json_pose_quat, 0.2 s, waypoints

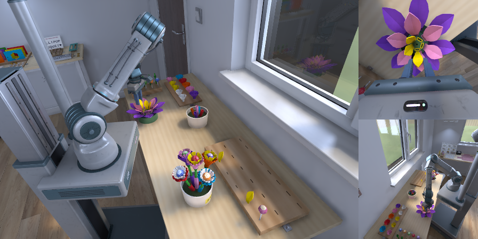R 143 449 85, -3 -1 -100, -31 -95 2, 26. Base. Camera 410 -601 704, -4 81 -59, 100 -1 -9
{"arm": {"position": [0.143, 0.449, 0.085], "rotation": [0.006, 0.988, -0.155, -0.017], "gripper": 0.026}, "base": [0.000, 0.000, 0.000]}

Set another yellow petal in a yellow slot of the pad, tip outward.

{"arm": {"position": [0.145, 0.449, 0.084], "rotation": [0.006, 0.987, -0.159, -0.017]}}
